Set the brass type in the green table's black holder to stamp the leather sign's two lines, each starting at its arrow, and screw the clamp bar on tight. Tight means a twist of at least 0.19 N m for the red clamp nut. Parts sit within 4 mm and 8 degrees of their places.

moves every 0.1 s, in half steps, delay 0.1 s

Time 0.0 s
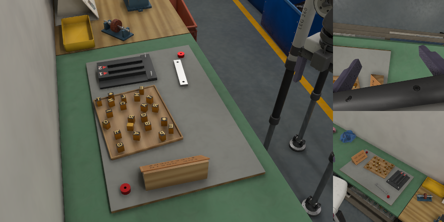C544 R584634396501600500556500417110e669597414

hold
B504502496
B514506486
B527512472
B539517459
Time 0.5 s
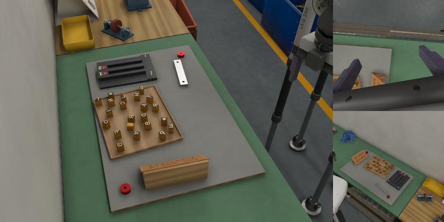C544 R576633395500600500553500415110e661597409

B549521449
B554522443
B556523442
B553522445
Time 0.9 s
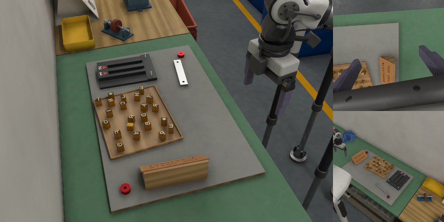C544 R542634393501600500538500408110e629597394

B547519451
B537515461
B525511473
B511505487
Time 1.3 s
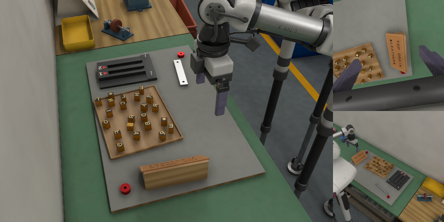C544 R516634395501600500527500404110e603597385

hold
hold
hold
hold
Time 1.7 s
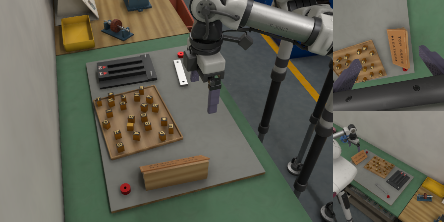C544 R516633396501600500526500404110e602597386

hold
hold
E501501
E514512
E540533
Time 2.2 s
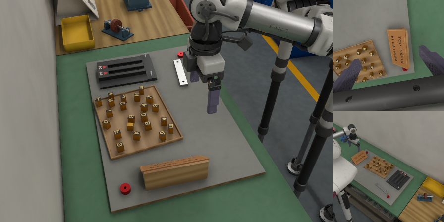C544 R516634396501600500526500404110e602597385

E568556
E582567
E574560
hold
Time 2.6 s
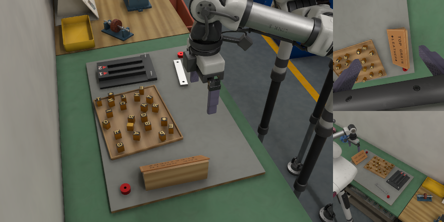C544 R516634396501600500526500404110e602597385

hold
hold
hold
hold
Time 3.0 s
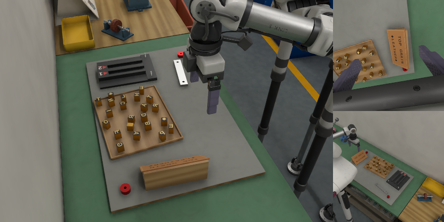C544 R516634396501600500526500404110e602597385

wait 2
R497494503
R494488513
R483478531
R473472551
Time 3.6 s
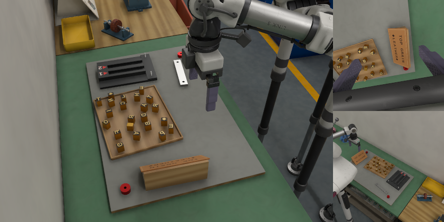C544 R514631399501600500527500404110e600595386

R461478572
R451488590
R445494597
R445498599e422470511
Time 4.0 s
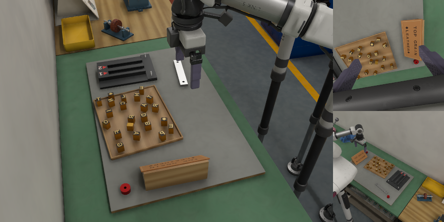C544 R504628416501600500527499404110e586590386

R449500592e427472515
R456502581e433478516
R466500561
R478500540501500502500
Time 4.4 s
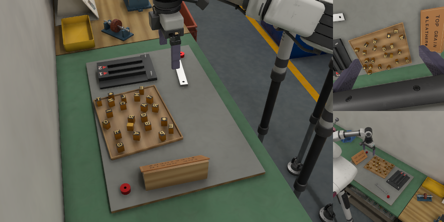C544 R495628434501600499526499404110e571584390

R491500518
R496500505
hold
hold
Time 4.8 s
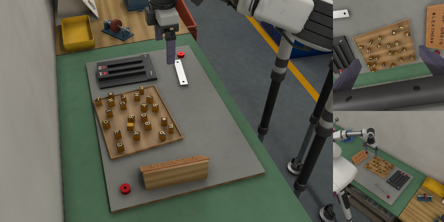C544 R493628436500600500526500404110e569584390

hold
R499504502500498500460
R496512505500494500460
R492530512500486500460
R486548519500478500460
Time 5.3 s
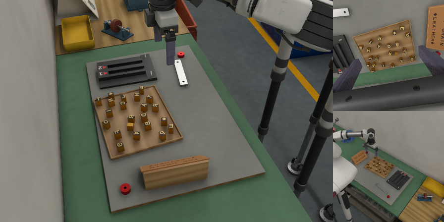C544 R492631437500600500532500405094e568585390

R483562524500474500460
R480570527500474500460
R480572527500474500460e459540497
R480572527500474500464e458552494
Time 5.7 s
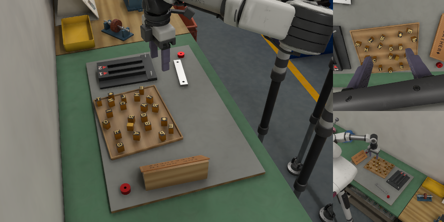C544 R488645443500600500549499413049e561589391

R480574527500474500500
R480574527500474500500
R479572529502474501500
R480572527502474501500
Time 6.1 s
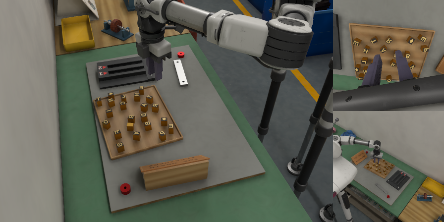C544 R484661449501600500565499424027e552597391

R480572527500476500500
R480568526500476500500
R484552520499478502500
R489536516499482502500
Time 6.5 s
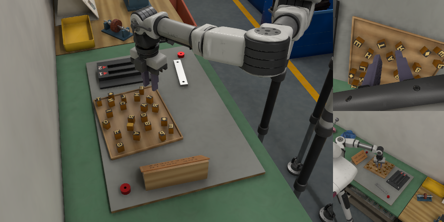C544 R480675454501600500578499437027e545602394

R495518509500490500500
R497506503500496500500
hold
hold
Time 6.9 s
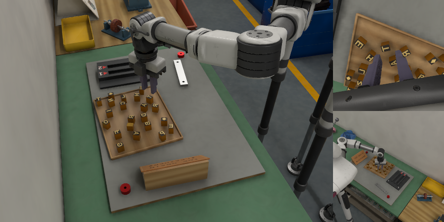C544 R479678456500600499581499441027e543603394

hold
R497510503
R495524505
R495536505
R498542501502498501497
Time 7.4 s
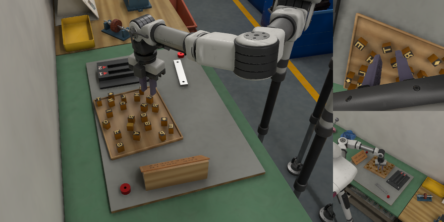C544 R478682456500600500581499441027e541605395

R500542500
R500534500500500500500
R500518500
hold
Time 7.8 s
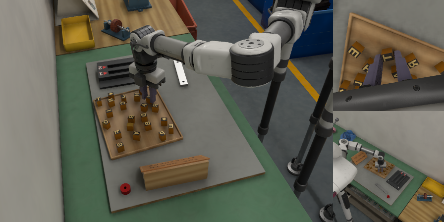C544 R478689456500600500581500441024e540609395

hold
R500500500500500500476
hold
hold
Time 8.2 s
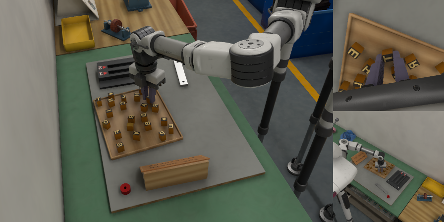C544 R478689456500600500581500441018e540609395

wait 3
R500494500
R500484500
R500466500
R499452502500496500500
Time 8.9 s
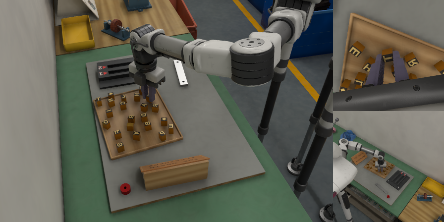C544 R478686456500600500581500441018e541607395

R494454507500482500500
R485466517500464500500
R470482533500436500500
R455492548500410500500
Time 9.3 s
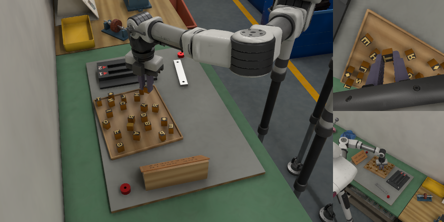C544 R475678460500600500594500466018e538603398

R444498559500394500500
R439500568502386501500
R436500571502384501500
R434500571502386501500
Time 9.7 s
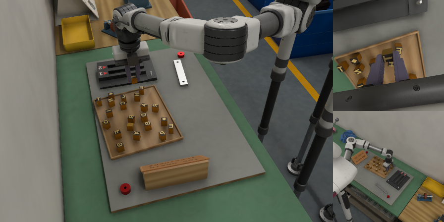C544 R462678474501600500589500545018e523601410

R434500571500386500500
R436500571500384500500
R442498567500386500500
R446500557500394500500
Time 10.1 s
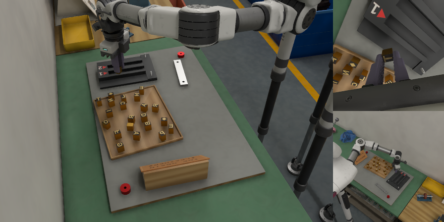C544 R448678489501600500525500597018e511601427

R461502543501416502500
R476502526501440502500
R488500511500468500500
R495500503500488500500
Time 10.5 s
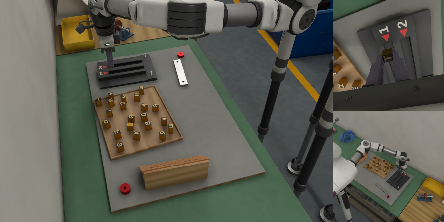C544 R442678495500600500479500598018e507601435

hold
hold
hold
R502520501
R504538501
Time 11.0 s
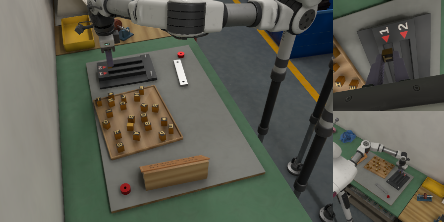C544 R442679495500600500478500597018e506602435

R502540501
R500530500
R498520499
R496514499
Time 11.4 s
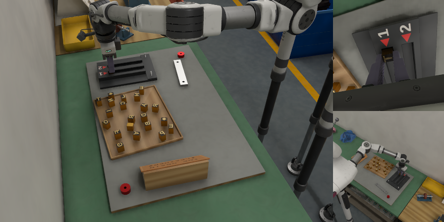C544 R442687495500600500478500598018e506605435

hold
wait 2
R500502500500500500510
hold
hold
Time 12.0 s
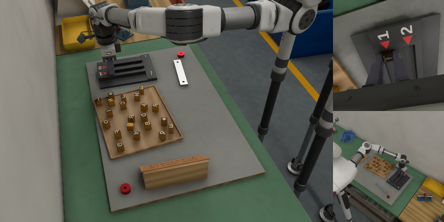C544 R442688495500600500478500598018e505606435

hold
hold
hold
R500496500
R500492500
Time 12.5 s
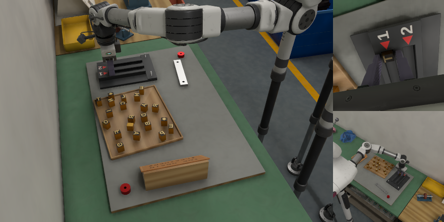C544 R442688495500600500478500598028e505606435

R501482498
R501470496
R501470488500494500500
R502480471500488500500
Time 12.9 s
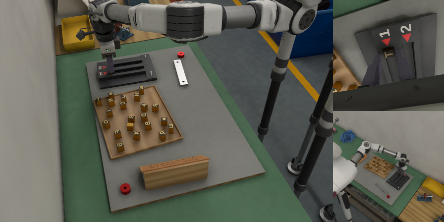C544 R442683494500600500476500597028e506603434

R503490445500482500500
R504496420500476500500
R505500402501470498500
R506500391501470498500
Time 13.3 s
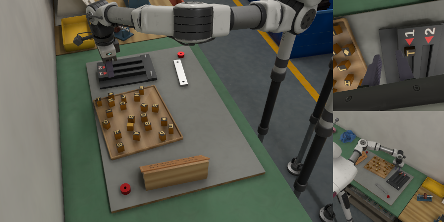C544 R443681478500600500460500592028e512601424

R505500387500470500500
R506500385500470500500
R508500386500470500500
R508500386500470500500
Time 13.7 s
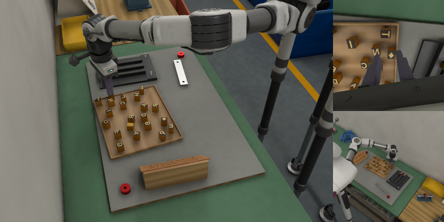C544 R445681454500600501440499580028e522600412

R506502391498470499500e536508460
R505506402498472499500e530512467
R504510420500476500500e524508476
R502512442500480500500
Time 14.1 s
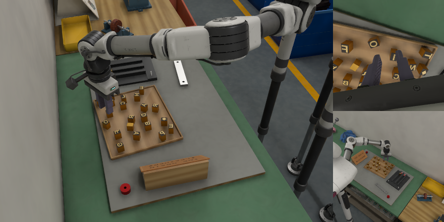C544 R446682433500600500425500566028e529601405

R501510469500488500500
R499504487
hold
hold
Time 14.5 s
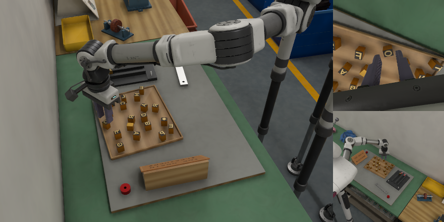C544 R446683429500600500422500562028e530602404

hold
R501514502500498500500
R503526503500498500496
R501528502
R500524500
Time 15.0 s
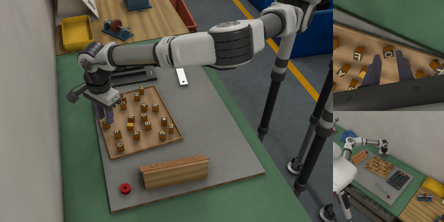C544 R446687429500600500421500562028e529604404

R500514500
hold
hold
R500500500500500500476
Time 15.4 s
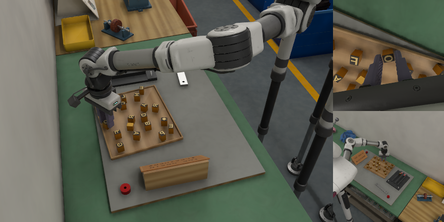C544 R446689429500600500421500562024e529605404

hold
hold
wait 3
R500492500
R500482500
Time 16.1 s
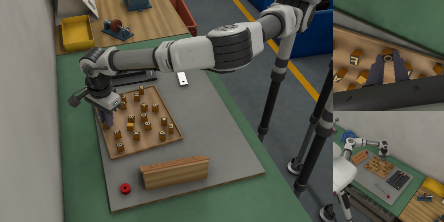C544 R446689429500600500421500562018e529604404

R500464500
R499452502
R501454513500504500500
R500466529500510500500
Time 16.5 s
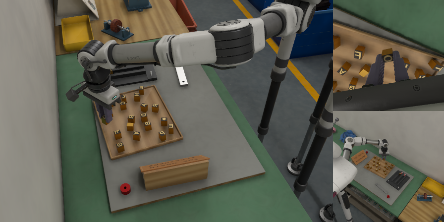C544 R446681429500600500421500562018e530600404

R501482556500520500500
R501494584501526498500
R500498604500530500500
R500500616500532500500
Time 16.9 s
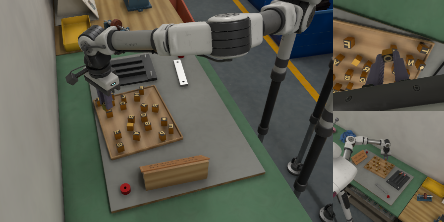C544 R446678443500600500432500573018e526598409

R501500621500532500500
R501500621500532500500
R501500621500532500500
R502500619500532500500
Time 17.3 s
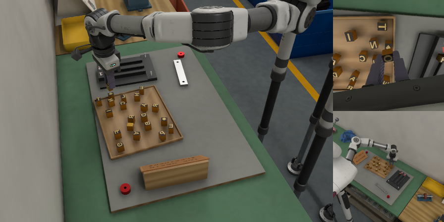C544 R446678469500600500451500587018e516599419

R501502613502530501500
R501506600502530501500
R500510573500524500500
R500510546500516500500
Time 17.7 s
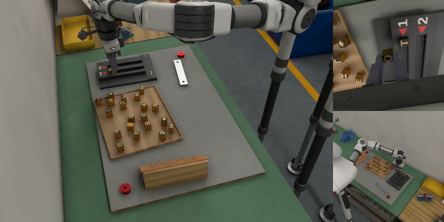C544 R446679492500600500473500596018e508601431

R500506523502508501500
hold
hold
hold
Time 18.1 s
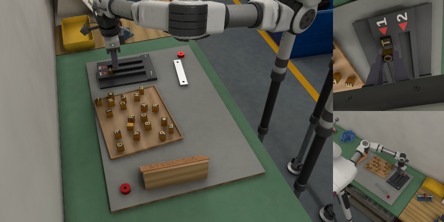C544 R446680496500600501478499597018e508602432

R500514500
R500528500
R498532499498500499500
R498526499
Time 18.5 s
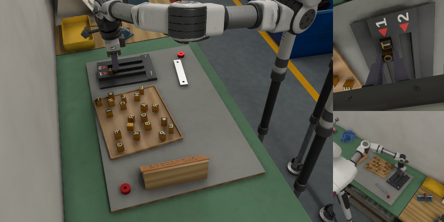C544 R446685496501600500477500597018e507604433

R498518499
R496514499
R496508499
hold
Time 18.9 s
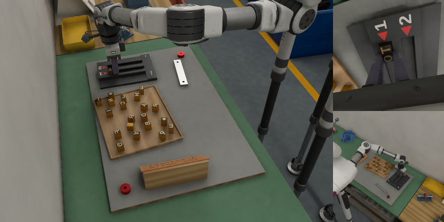C544 R446688496500600500478500597018e506605434

hold
R501502498500500500510
hold
hold
hold
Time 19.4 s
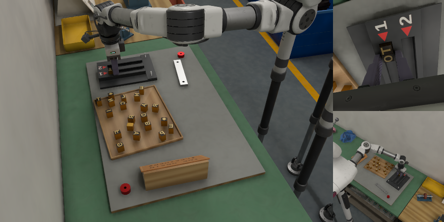C544 R446688496501600500478500597028e506606433

R500496500
R500492500
R500482500500502500500
R501470498500504500500
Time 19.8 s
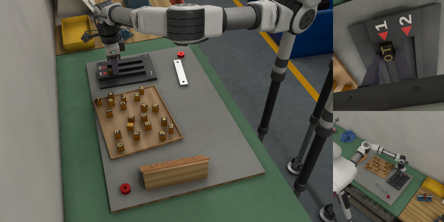C544 R446686496501600500478500598028e506605433

R508468488500518500500
R517478469500540500500
R531490442499566502500
R542498416499588502500
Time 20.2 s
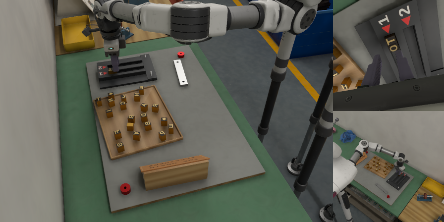C544 R449681489500600500506500600028e511602426

R554500397500602500500
R561502386500608500500
R562502383500610500500
R562500383498610499500
